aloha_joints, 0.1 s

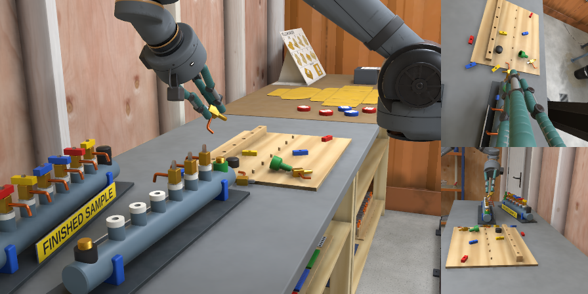R joints -12 7 39 80 -73 93 27, 613 -138 197, -10 -70 -71, -51 -58 64, 21. Torso joints 732. Base. Camera 179 806 397, 39 -88 -27, -92 -40 -2
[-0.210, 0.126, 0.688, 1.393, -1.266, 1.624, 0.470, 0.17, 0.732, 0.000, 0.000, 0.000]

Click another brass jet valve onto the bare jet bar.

[-0.256, 0.117, 0.678, 1.339, -1.273, 1.720, 0.580, 0.00, 0.732, 0.000, 0.000, 0.000]
